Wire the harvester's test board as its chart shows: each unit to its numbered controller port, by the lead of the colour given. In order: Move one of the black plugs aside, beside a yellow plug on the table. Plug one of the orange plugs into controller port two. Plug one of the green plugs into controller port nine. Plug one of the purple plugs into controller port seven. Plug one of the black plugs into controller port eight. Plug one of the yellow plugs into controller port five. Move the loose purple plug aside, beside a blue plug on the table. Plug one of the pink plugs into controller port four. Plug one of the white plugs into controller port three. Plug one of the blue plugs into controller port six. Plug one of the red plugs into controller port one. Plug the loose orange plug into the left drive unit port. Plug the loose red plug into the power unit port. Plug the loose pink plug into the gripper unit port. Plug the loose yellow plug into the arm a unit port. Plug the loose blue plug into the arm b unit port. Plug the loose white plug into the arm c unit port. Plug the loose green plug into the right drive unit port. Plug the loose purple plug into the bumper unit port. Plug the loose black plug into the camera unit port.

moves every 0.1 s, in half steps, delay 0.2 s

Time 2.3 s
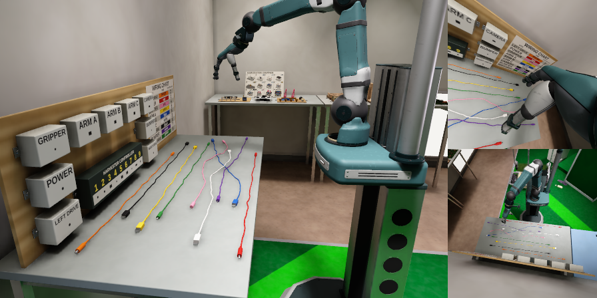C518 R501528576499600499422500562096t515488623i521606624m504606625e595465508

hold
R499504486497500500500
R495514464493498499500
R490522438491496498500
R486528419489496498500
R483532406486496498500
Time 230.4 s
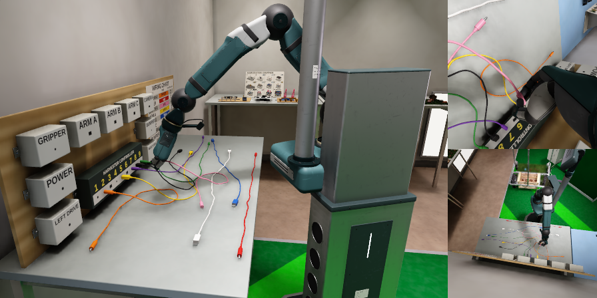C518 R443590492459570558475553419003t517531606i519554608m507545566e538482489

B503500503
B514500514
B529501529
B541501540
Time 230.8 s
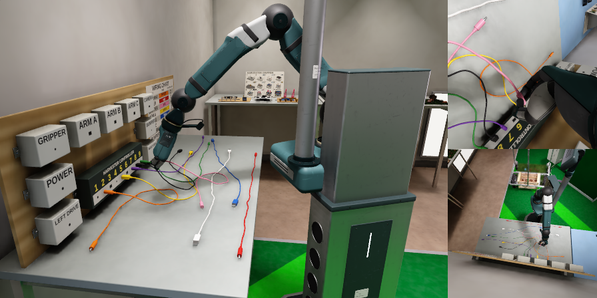C518 R442590491458570558476553419003t517531606i519554608m507545566e538482489

R499500502 B545501542
B540501538
B527500527
R501500498
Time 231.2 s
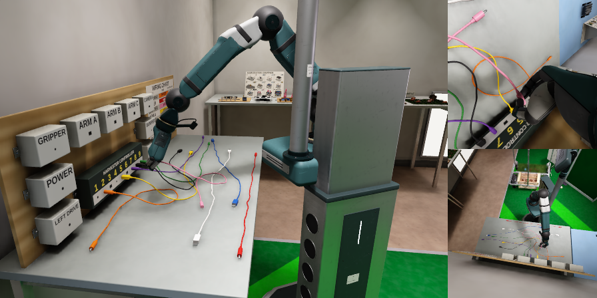C518 R437590490452570552486552416003t517531606i519554608m507545566e532482497

hold
hold
hold
hold
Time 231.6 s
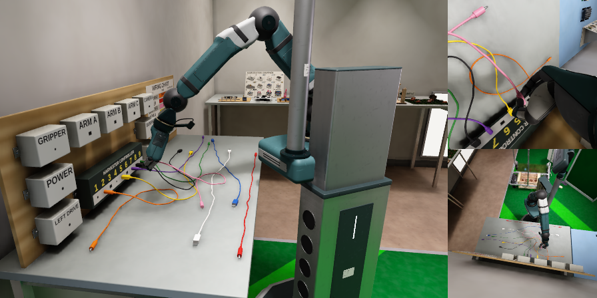C518 R435590489450570551488553416003t517531606i519554608m507545566e529482501

hold
hold
hold
hold
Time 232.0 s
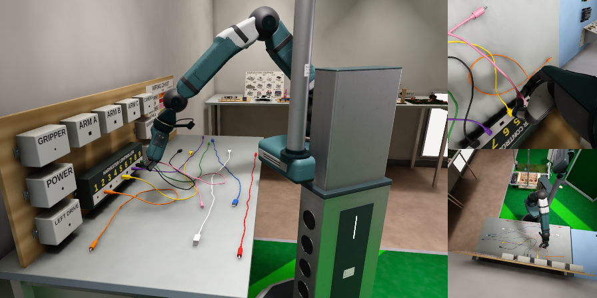C518 R435590489450570551488553416003t517531606i519554608m507545566e530482501

R489512498500502497500
R471528496498506493500
R457542495499510489500
R450548494498510487500i501496498m500499501
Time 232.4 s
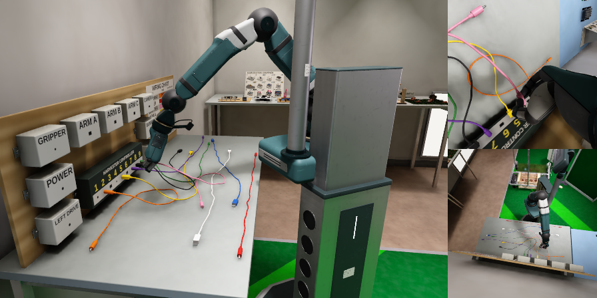C518 R434592489451571551488553416003t517531606i519554608m507545566e528483501

R447552497498508490500
R450552499500506494500t499502499m500499500
R459546502i501495497m500501498
R469534502t500503499
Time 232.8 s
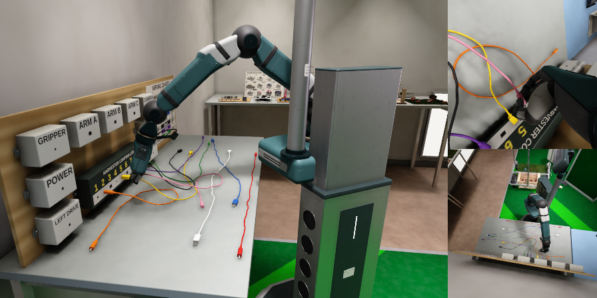C518 R423603488461575553487553416003t517531606i519554608m507544567e516495499

R483518501t500504498i501494496m500501498
Rt500503498m500500498
Rt499500499i500496498m500500499
Rm500500501
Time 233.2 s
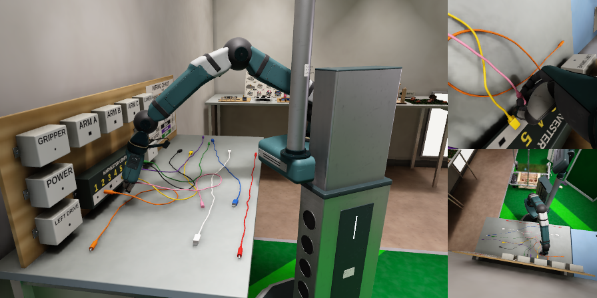C518 R417609488462575554487553416003t517532607i519554608m507545565e510504498

hold
Rt500501499m500499502
R499498502501500498500t500502499i501495497m500499502
R496498502500500497500t501505497i502493495m500500501
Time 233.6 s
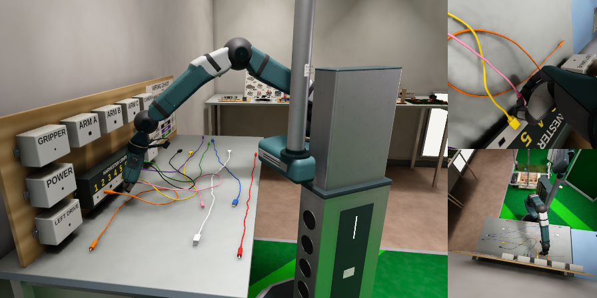C518 R417609488462575554486553416003t516531606i519554608m507545565e510504498

R492498501501502496500t501507497i502491494m500501499
R489498501500502494500m500501498
R492496501501500496500m500501497
R496498502501500496500
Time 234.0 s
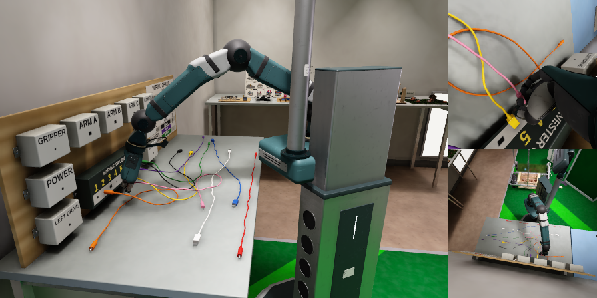C518 R416609489464576554487554417002t517533607i520554609m507545565e509505498

hold
R500500500500500500500
hold
R497498500499502502500
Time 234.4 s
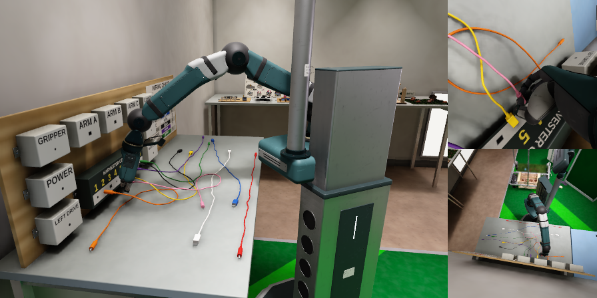C518 R415609489466577555489554417002t517533607i521555609m507545563e508507498

R490498502497508503500
R483498504496512505500
R483500504497508503500
R487500502
R489500501
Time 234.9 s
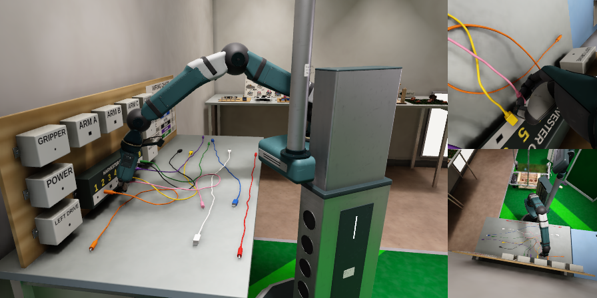C518 R413609489467577555483552416002t517533607i521555609m507545563e507509499

R490500502i500489493
R490498502t500507495i501488491
Rt500509494i501486490
Rt499511493i500485489
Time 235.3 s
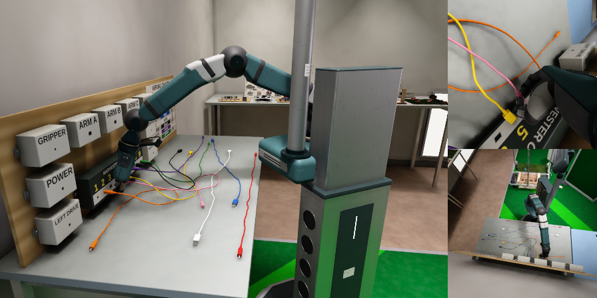C518 R412609489468577555482552416002t518533607i521554609m507545563e506510499

Rt500512492i503483487
Rt501515491i504481486
hold
R497498500
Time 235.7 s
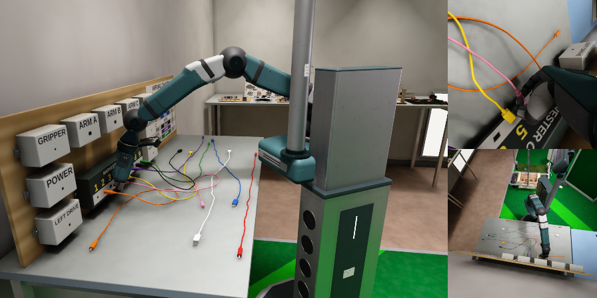C518 R411609489467577555482552416002t518533607i519555609m507545563e506510499

R490498502500502494500
R485498503501506490500
R482498503499506489500
R483496504501504490500
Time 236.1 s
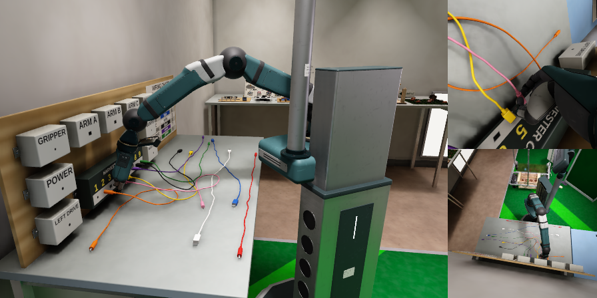C518 R411609489469578555483552417002t518533607i519555609m507545563e506511499

R480496504500500497500
R480496504500498503500
R485494505
R490494505
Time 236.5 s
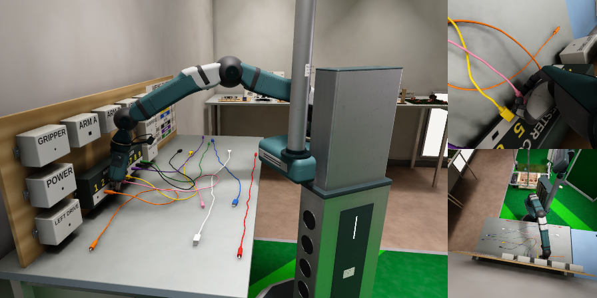C518 R409609490476579556484554417001t520533607i519555609m507545563e503518498

R490496502
R489498498
R490496499t498514491i504481485
R490496502
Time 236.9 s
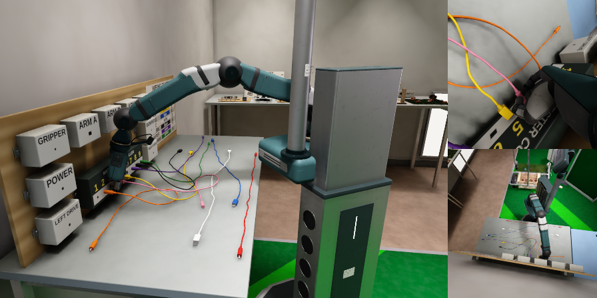C518 R408609490474579556485554417001t520534606i519555609m506545563e503518499

hold
hold
R499496502499502504500
R507496501498502506500
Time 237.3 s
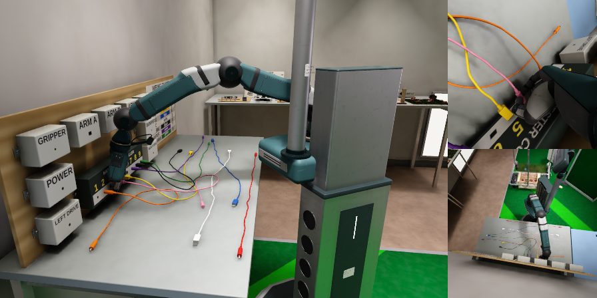C518 R408609490474579556485554417001t520534606i519555609m506545563e503518499

R503496503500502500500
R495496503500504494500
R487494502501500498500
R485494503500494506500
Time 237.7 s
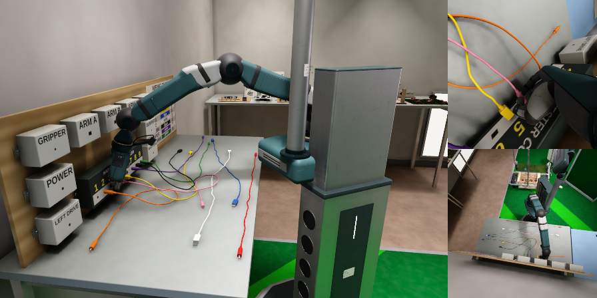C518 R408609490473579556484553417001t518534606i519555609m507545563e504516499

R485492505501496508500t498513492
R486490507t501515491i504482486
R485494505
R485496503
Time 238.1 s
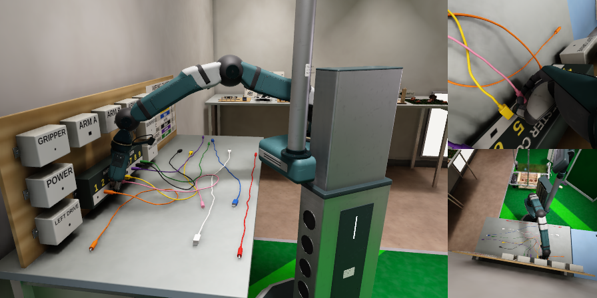C518 R408609490472578556485554417001t519534606i519555609m507545563e503516499

R486496501
R486496498499500502500
R486494498
R486492501
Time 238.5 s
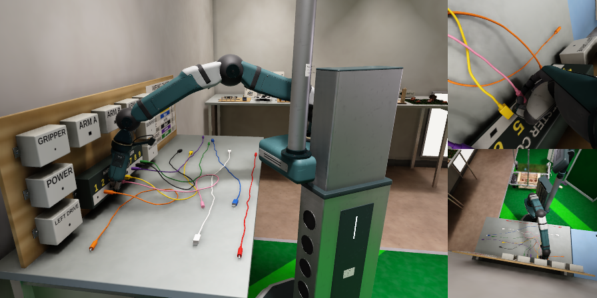C518 R408609490471578556485554417001t520534606i519555609m506545563e503516499

hold
R486494504
R486494504499502502500
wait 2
R494496500
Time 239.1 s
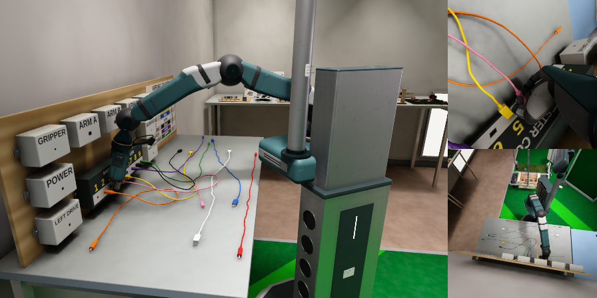C518 R408609490471578556485554417001t520534606i519555609m506545563e503516499

R503498500500500500500
R506498500
R507498498
R506498500500500500500
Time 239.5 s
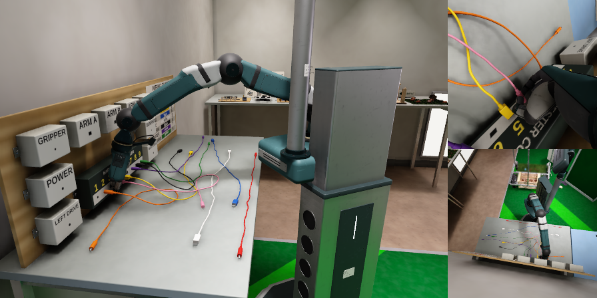C518 R408609490471578556485554417001t519534606i519555609m507545563e504515499

hold
hold
R503498500t500508496i502490494
R500498500t501500500i500499500
Rt500498500i500502500
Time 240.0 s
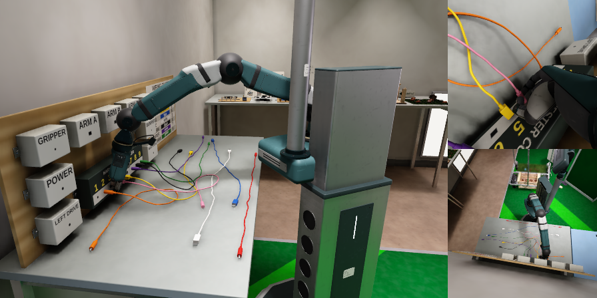C518 R408609490471578556486554417001t519534606i519555609m507545563e504515499

Rt500495501i499504499
R503496497t499493499i499511498m500499503
R508486491500498500500t498492500m500499507
R517472483t499498500i500506499m500498507
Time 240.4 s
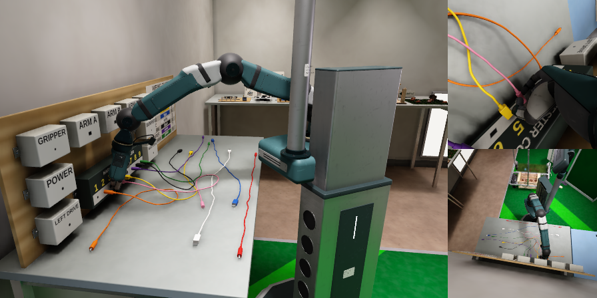C518 R408609490471578556486554417006t519531607i518558609m507545563e504515499

R525464480499502502500t499504501i500495500m500499509
R534460482493512505500t500505500i500495500
R542462486489524506500t500505500i500495500
R539472492486530507500t500503500i501495500
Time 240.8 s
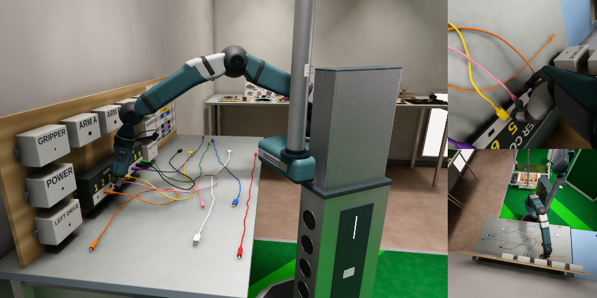C518 R412603487470578555484553416010t518529607i518563608m507543572e507509498

R534484498485532505500i501495500
R530490502485534505500t500502500i501495500
R530490505483532507500t500503500i500495500
R529488504483532507500t500504500i500495500
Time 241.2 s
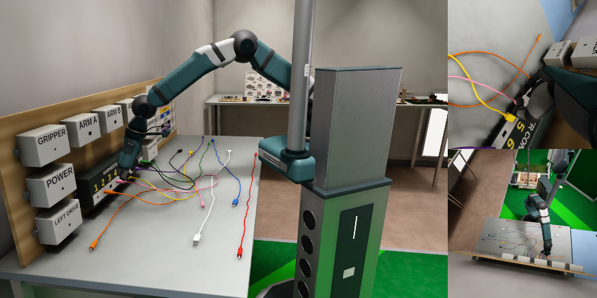C518 R420598485478583552463542417003t518533607i519557608m507543574e514498498

R529488504483532507500i500495500
R527490505482532506500t500503499
R527490505482532506500t500503499
R526492504482530506500t500503500
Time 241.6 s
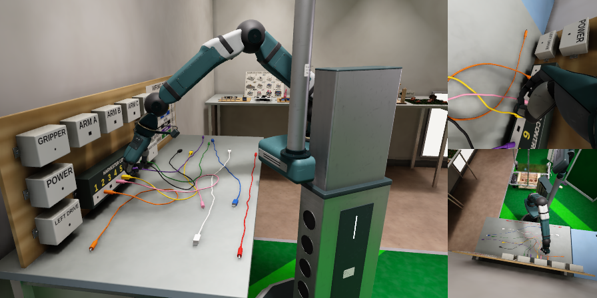C518 R428595486486589544439528426000t518537607i519551608m507543574e521490500

R523492504481530507500t500504500
R521492503481530507500t500505500
R520492501479530506500t500500499i500499499
R516496500479530506500t501502498i501497498m500500498
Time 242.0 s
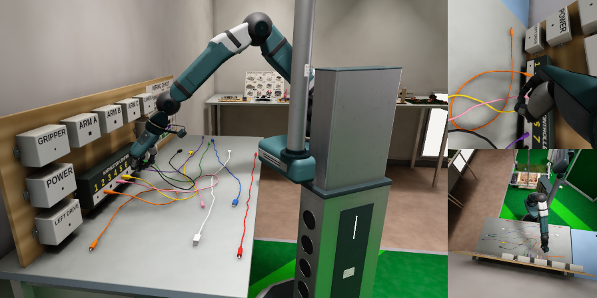C518 R432594486490593535424516437000t518539607i519551609m507543575e525486502

R511496499479528506500m500500497
R511498499479528506500t500502499m500500497
R513496498478528507500m500500497
R513498498476528506500m500500497
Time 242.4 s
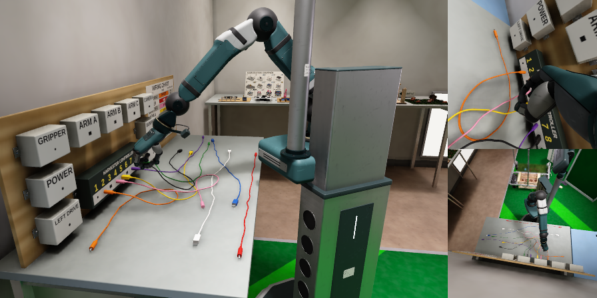C518 R435593486492597522412504453000t518539606i520551608m507543572e529483503

R513498498476528506500
R511498499476526506500m500500498
R513498498476526506500
R513498498475526505500
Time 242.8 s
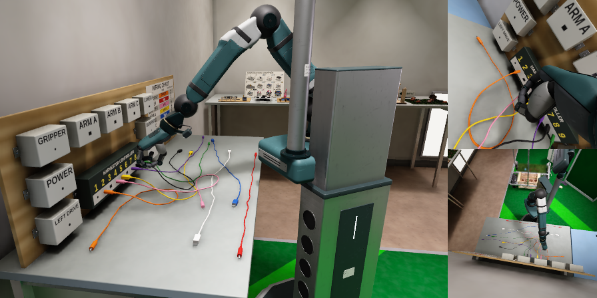C518 R438593485491599506404493473000t517539606i520551608m507543569e531481503

R510498498474526506500
R511498499474524506500i500498499
R514498499474524506500
R513498498474524506500i500499499
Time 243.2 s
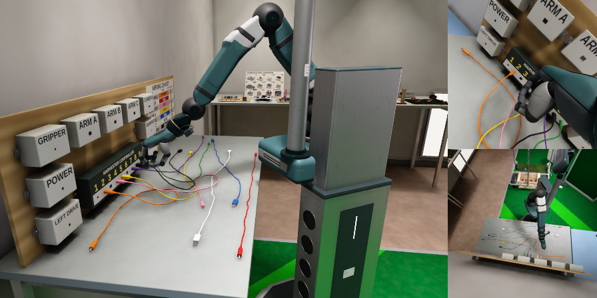C518 R440592483486598489401485494000t517539606i520551608m507543568e533479504

R513500498474522506500
R513500498472522505500
R513500498472522505500
R514500499472522505500
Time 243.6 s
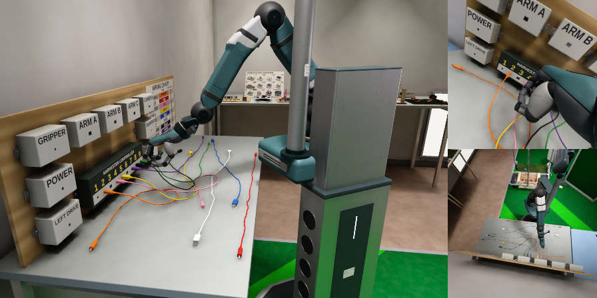C518 R443592482478594473403482515000t517539606i519551608m507543568e534478504

R514500499471520506500
R513500498471520506500
R514500496469520505500
R514500496469520505500
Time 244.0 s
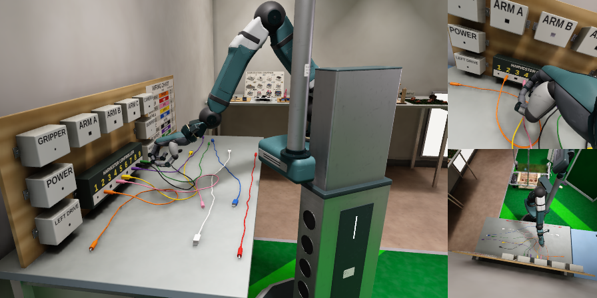C518 R445592481469585458407483534000t517539606i519551608m507543568e535478504

R514500496469518505500
R514502496469518505500
R514502496466516505500
R514502496466516505500
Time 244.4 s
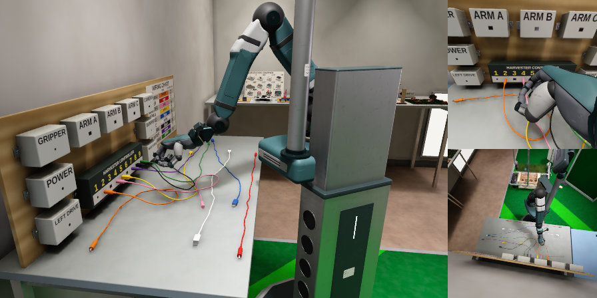C518 R448591480459572444414490550000t517539606i519551608m507543568e534479504

R511502496469514505500
R507502498482508503500
hold
hold
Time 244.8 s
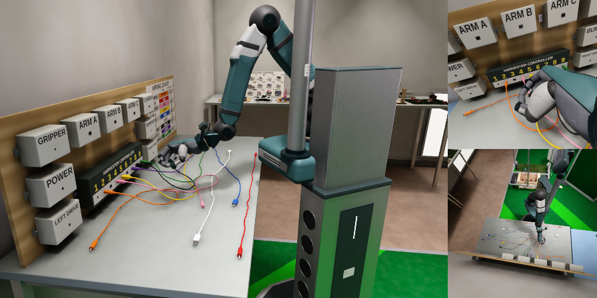C518 R450591479450557435420499560000t517539606i519551608m507543568e531481503

R502500501500500500500t500501499
Rt500498503i499503505
Rt500485514i496521516m500500502
Rt498466519i495542518
Rt499456514i496546510m499500505
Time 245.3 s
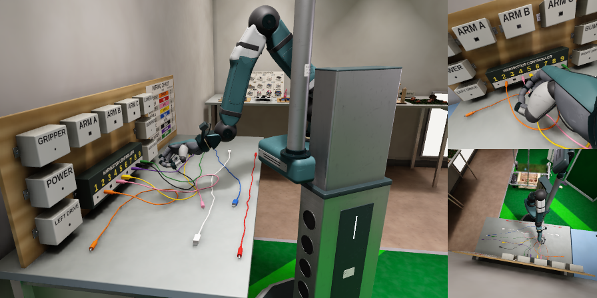C518 R450591479450556434421500561000t517538608i519553611m507543568e530481503

Rt499466505i500531501m499500505
Rt499481499i501515497
Rt499490498i501507498
hold
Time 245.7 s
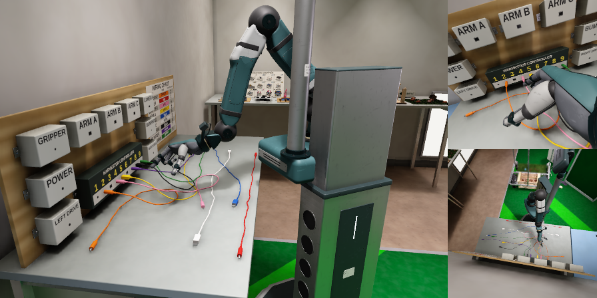C518 R450591479450556434421500561062t516495625i515601625m506543574e530481503

hold
B501500501
B508500507
B521500521
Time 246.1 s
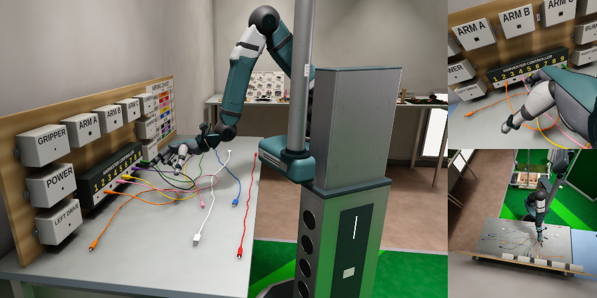C518 R450591479450556434421500561071t515488623i515606624m506543575e530481503

R499500502 B536501540
B547503558
B555504565
R500500497 B559505567
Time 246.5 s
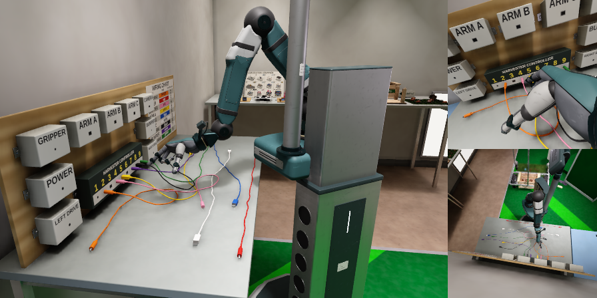C518 R447591482453556432417500556072t515488623i515606624m506543575e527481509

R500500500 B558505565
B552505557
B542504545
B530503531
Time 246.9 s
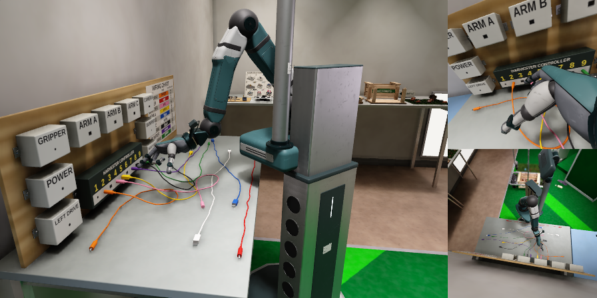C518 R441591479466556424409500541072t515488623i515606624m506543575e516481520

R500500500 B514503515
B497503511
R503498500 B480502521
R504498498 B465501541
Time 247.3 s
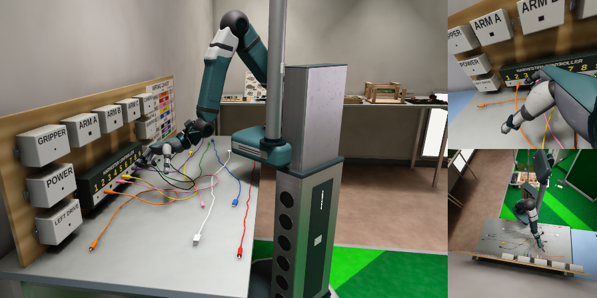C518 R439591477473556422406500533072t515488623i515606624m506543575e509481525

B454500556
R503500497 B450500563
B452500562
B459500556
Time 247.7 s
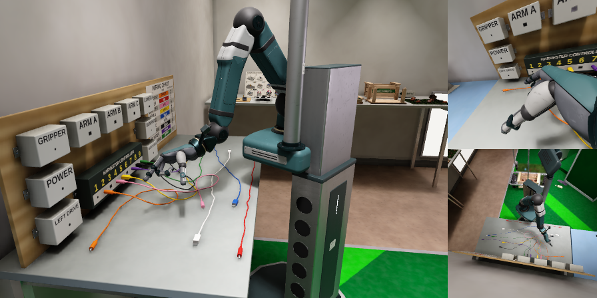C518 R458591451482556419402500522072t515488623i515606624m506543575e519481510

B472500542
B487501524
R496500505
R496500505
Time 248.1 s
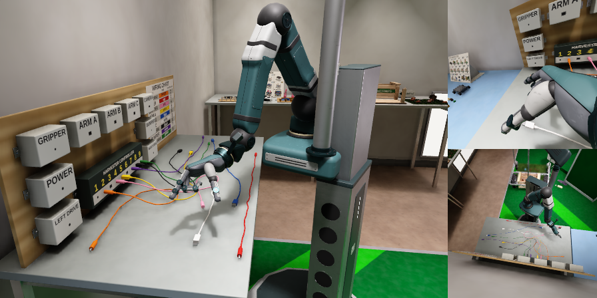C518 R482591426493556418400500508072t515488623i515606624m506543575e536481490

hold
hold
hold
hold
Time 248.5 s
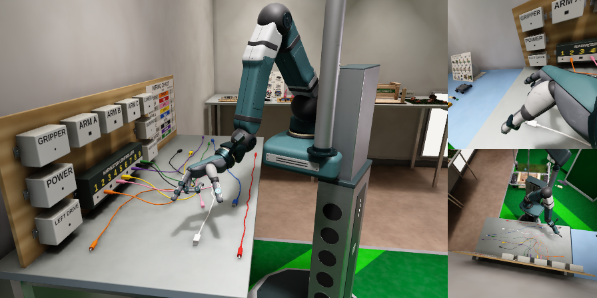C518 R481591427493556418400500508072t515488623i515606624m506543575e536481490

hold
hold
R500504503t500516502i500489502 B500500500
R500510506
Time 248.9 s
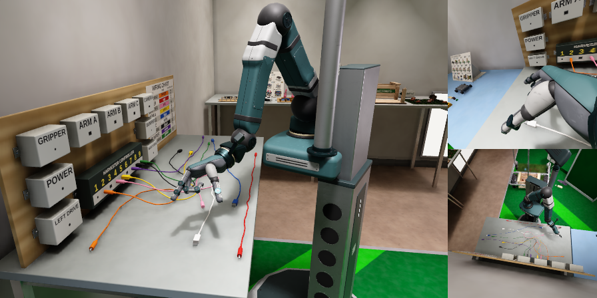C518 R481591427493556418400500509072t515488623i515606624m506543575e536481490

R500514506t500515501i500488501
R500514506500500500500t500509500i500489500
R502516507t500509500i500489500
R502518510500502500500t500511500i500489500
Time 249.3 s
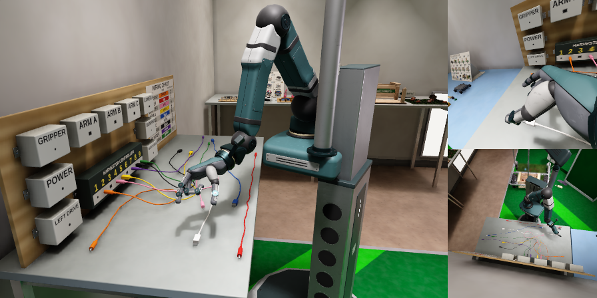C518 R481593428492556418400500509049t515504625i515593626m506543575e535482489

R502520510t500510500i500489500
R502524510t500509500i500489500
R502524510500502500500t500508500i500489500
R502526510t500507500i500494500
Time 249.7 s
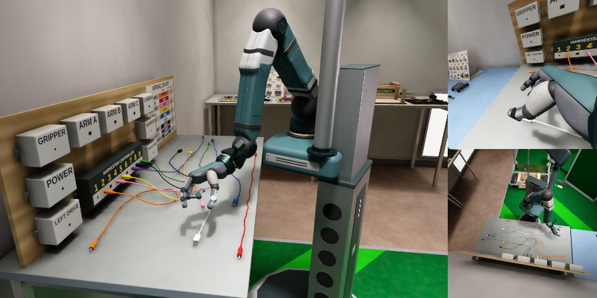C518 R482597430492556418400500510031t515515625i515579626m506543575e532485488

R501526511t500503500i500496500
R501528511500502500500t500501499i500497499
R501528511t500506498i500492498m500500498
R502528513500502500500t500502500i500499500m500501500
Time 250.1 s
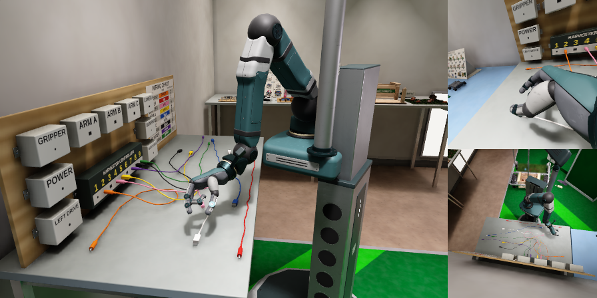C518 R482603432491556418401500511020t515522625i515571626m506543575e529489485

R502526513
R502522510500502500500m500500501
R501520508t500499500
R501518508
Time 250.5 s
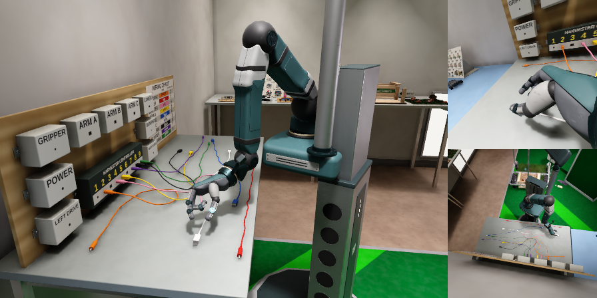C518 R482609434490556418401500512017t515524625i516570626m506544574e524495482

R501518508500502500500
R502516507
R502514507
R502512504
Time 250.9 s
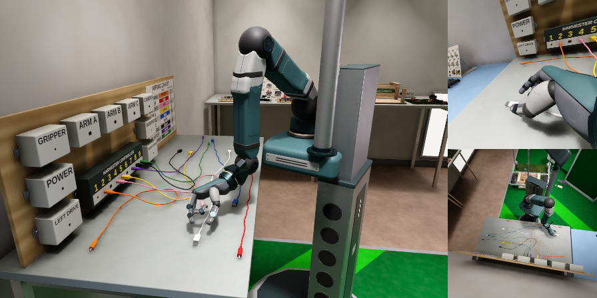C518 R482613436489556418401500513018t515524624i516570626m506543574e522497481

R500506503
hold
hold
hold
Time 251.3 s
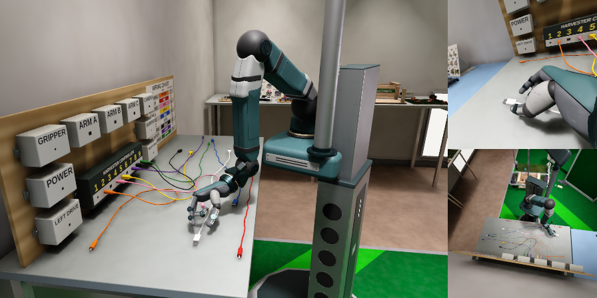C518 R483615437489556418401500513018t515524624i516570626m506543574e521500481

R494506482500498500500
R489514464500496500500
R487522463500496500500
R491526474
R496522486
